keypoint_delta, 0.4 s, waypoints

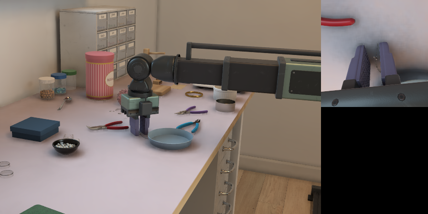R -45 420 1209, 0 100 0, 89 0 45, 18. Camera 433, 1 28 96, 100 -4 0

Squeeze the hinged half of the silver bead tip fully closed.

R497500511496500503498500499
